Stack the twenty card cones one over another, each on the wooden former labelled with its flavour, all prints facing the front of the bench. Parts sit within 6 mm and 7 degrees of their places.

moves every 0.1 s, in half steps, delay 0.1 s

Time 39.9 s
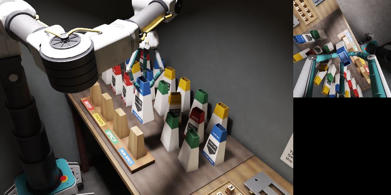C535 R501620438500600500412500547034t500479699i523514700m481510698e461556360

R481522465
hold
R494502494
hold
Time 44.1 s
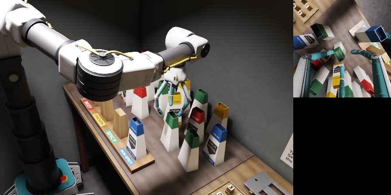C535 R530653446499600500419499559068t500460700i535521700m465520700e473573377

hold
hold
hold
hold
R497526501t500503500i497498500m503499500
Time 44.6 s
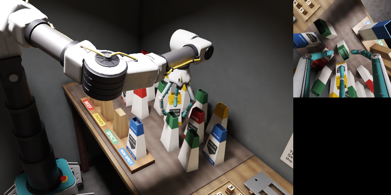C535 R533655448500600500420500560068t500460700i535521700m465520700e475575381

R497550501t500509500i492495500m508496500
R495560501501500498500t500513500i489493500m511494500
R495548501t500513500i489494500m511494500
R495528501t500503499i497498499m503498499
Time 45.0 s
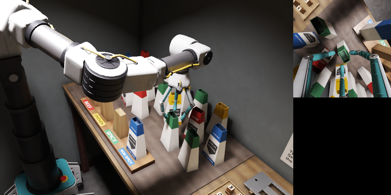C535 R534661448500600500420500560053t500468700i528516700m472516700e475577381

Rt500507498i492495498m508495498
Rt500503500i496498500m504498500
Rt500505499i495497499m504498499
Rt500504499i493496498m505498499
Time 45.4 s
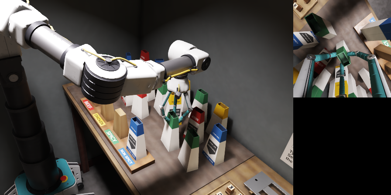C535 R533665448500600500420500560037t500476699i522513699m479511699e474578381

R496494500
R490472501t500505499i491494498m506498499
R482446503498496499500i492495498m506499499
R468422507498472499500
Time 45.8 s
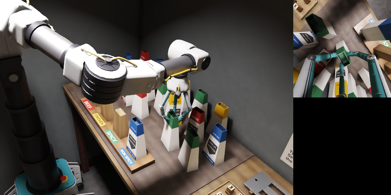C535 R533663448500600500420500560035t500477699i522513699m480510699e474578381

R455412508500446500500m505500499
R451418508500424500500
R452430506500414500500
R456440507500408500500i493494498m506501499
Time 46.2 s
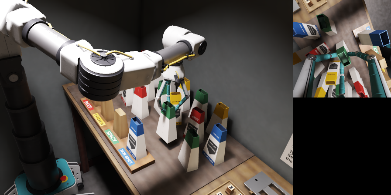C535 R527651449501600500406501535034t500478699i522513699m480510699e473573377

R458444508499406502500
R458446508499404502500
R456446507499404502500t500504499i491495498m504497499
R455446508500404500500
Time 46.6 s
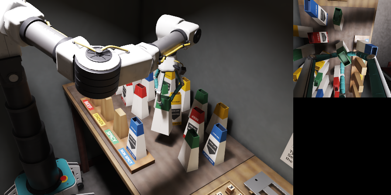C535 R521643449501600500401501485034t500478699i523513700m481511699e472570375

R455448508500404500500
R456448507500404500500
R458448508499404502500
R458446508499404502500i493495498m505500499
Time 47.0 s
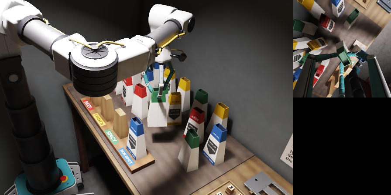C535 R514635450501600500422501438033t500478699i522513700m481509699e471567373

R458448508500404500500
R456448507500404500500
R455450505500404500500
R454454507500404500500
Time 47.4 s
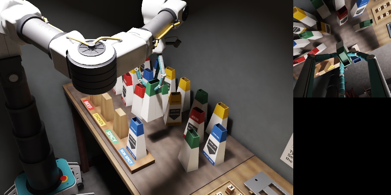C535 R508627452500600500463500407033t500478699i522513700m481509699e471565372

R453460509500404500500
R451466508499404502500
R448474509500404500500i493494498m505501499
R445484509500404500500
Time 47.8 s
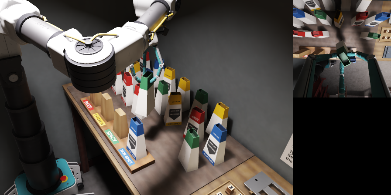C535 R502622452500600500507500400033t500478699i522513700m481509699e470563371

R443492510500406500500
R438500510500406500500i491495498m504498499
R436506510500406500500e487488483
R423514512500410500500
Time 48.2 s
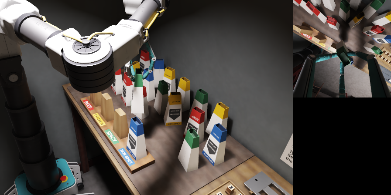C535 R494620454500600500556500417033t500478699i523513700m481510699e470563370

R413518513499420502500
R415520514499444502500
R427518512
R450510510i493494498m505500499
